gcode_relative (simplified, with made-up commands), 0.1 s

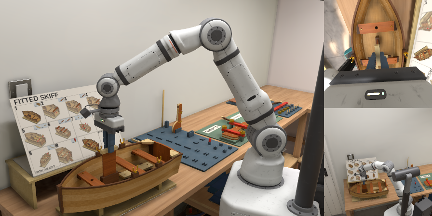R 562 211 221, 1 1 -100, 91 -42 0, 12. Camera 46 1097 698, 33 -89 -30, -93 -36 4

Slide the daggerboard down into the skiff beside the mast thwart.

G91 G1 X-0.7 Y-0.3 Z-9.6 A0.0 B0.0 C0.0 S0.0
